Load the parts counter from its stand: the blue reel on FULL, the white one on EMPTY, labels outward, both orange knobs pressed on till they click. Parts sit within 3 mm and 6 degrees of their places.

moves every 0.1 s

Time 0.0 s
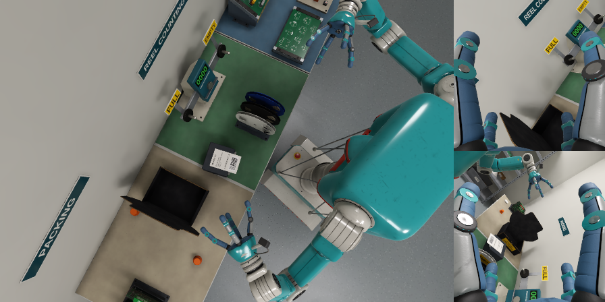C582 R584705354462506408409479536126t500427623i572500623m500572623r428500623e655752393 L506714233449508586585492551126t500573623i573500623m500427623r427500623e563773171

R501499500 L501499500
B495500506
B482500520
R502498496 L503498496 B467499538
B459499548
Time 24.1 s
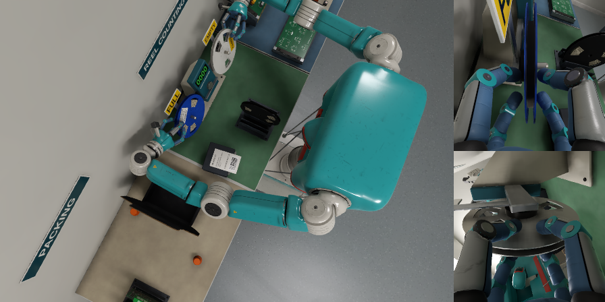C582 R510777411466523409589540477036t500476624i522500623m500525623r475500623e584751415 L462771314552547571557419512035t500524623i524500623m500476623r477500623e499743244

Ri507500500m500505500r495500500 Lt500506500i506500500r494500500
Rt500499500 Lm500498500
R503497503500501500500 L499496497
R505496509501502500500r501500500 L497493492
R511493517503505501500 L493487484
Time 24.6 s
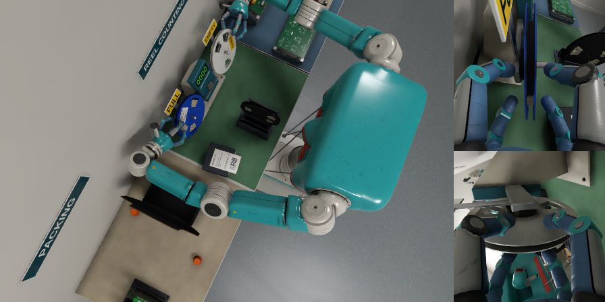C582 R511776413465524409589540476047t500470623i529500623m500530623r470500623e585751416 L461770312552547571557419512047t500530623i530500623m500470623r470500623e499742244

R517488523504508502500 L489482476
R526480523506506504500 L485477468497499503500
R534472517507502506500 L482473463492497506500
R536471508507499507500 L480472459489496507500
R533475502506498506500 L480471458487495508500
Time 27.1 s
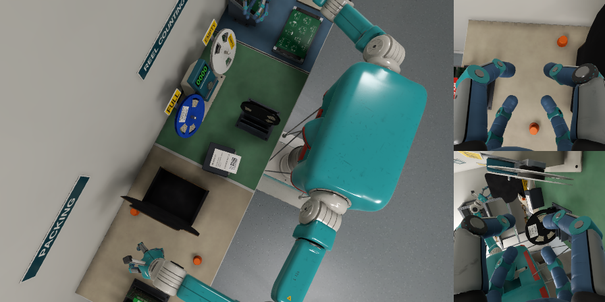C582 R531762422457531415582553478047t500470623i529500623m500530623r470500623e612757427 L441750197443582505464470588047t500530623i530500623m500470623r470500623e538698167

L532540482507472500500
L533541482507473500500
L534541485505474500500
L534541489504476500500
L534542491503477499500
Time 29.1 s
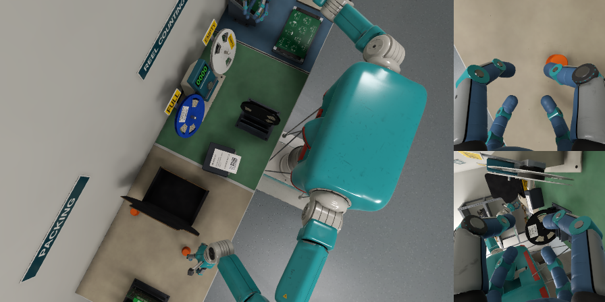C582 R531762422457531415582553478047t500470623i529500623m500530623r470500623e612757427 L479799186457585470410463524047t500530623i530500623m500470623r470500623e540704164

L481502512500523500500
L482500510500521501500
L488498507500515501500
L495498503500508501500
hold
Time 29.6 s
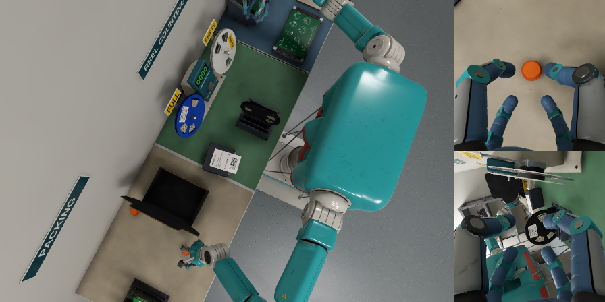C582 R531762422457531415582553478047t500470623i529500623m500530623r470500623e612757427 L471800191449585485422462550047t500530623i530500623m500470623r470500623e540706164

hold
L500499500
L500500500
L498505500
L496512499
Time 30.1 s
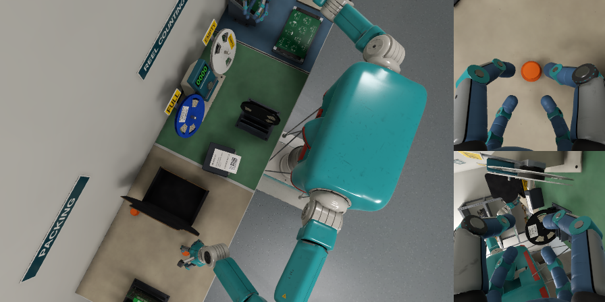C582 R531762422457531415582553478047t500470623i529500623m500530623r470500623e612757427 L471800191449585485422462550047t500530623i530500623m500470623r470500623e540707164

L494520498499500499500
L492524498
L493523498
L495519498
L497513498
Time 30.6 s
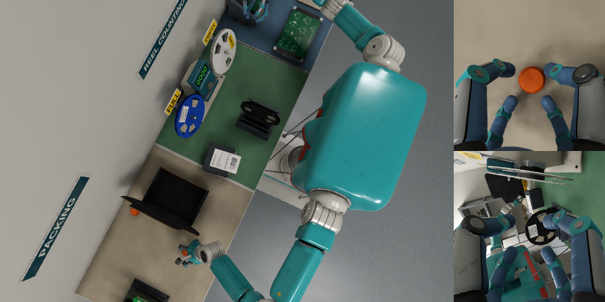C582 R530762422457531415582553478047t500470623i529500623m500530623r470500623e612757427 L467813190450585484422463551047t500530623i530500623m500470623r470500623e539722163

L498509499
hold
L500501500m500499501r499500501
hold
hold
Lt500496500i496500500m500503501r503500501
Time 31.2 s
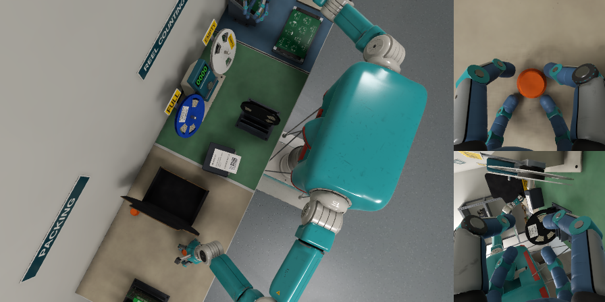C582 R531762422457531415582553478047t500470623i529500623m500530623r470500623e612757427 L467815190450585484422463551045t500530623i530500623m500472623r472500622e539725163

hold
Lt500496500i496500500m500504500r504500500
Lt500496500i495500500m500504500r504500500
Lt500496500m500504500r504500500
Lt500496500i495500500m500504500
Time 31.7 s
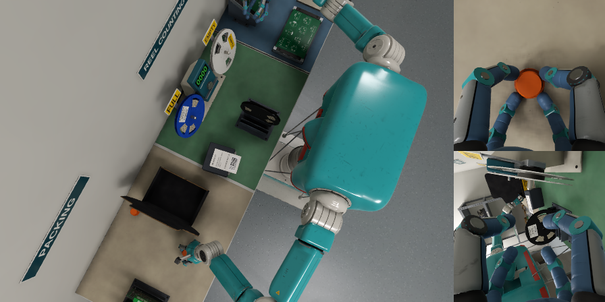C582 R531762422457531415582553478047t500470623i529500623m500530623r470500623e612757427 L466815190450585484422463551032t500524623i524500623m500478623r478500623e539725163

Lt500496500i495500500m500504500r504500500
Lt500499500i499500500m500501500r501500500
Lt500487494i481500491m500518491r518500491
Lt500475485i465500476m500533477r534500477
Lt500468477i458500464m500540465r541500464
Lt500471480i461500467r539500466
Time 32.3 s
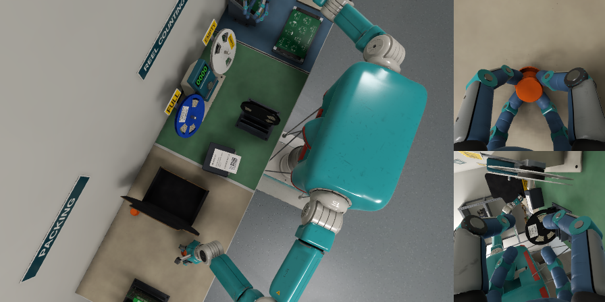C582 R531762422457531415582553478047t500470623i529500623m500530623r470500623e612757427 L467815190450585484422463551020t500519621i518500621m500486620r485500620e539725163

L500498499m500534471r534500471
L500493499t500473481m500534472r534500472
L499482500
L499470501501500501500
L495460503503500501500
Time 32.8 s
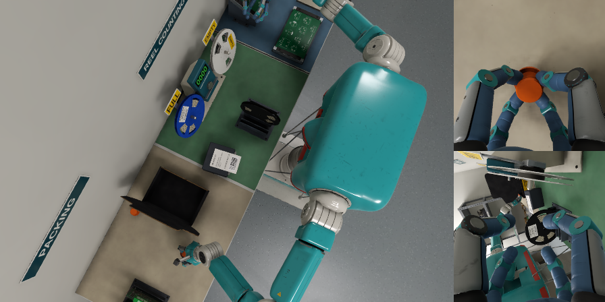C582 R530762422457531415582553478047t500470623i529500623m500530623r470500623e612757427 L466808190449585485422463551020t500518621i518500621m500486620r485500620e539718163

L488455506506500501500
L482452508508500502500
L479450509509501503500
L478450509510501503500
L477450509510500503500
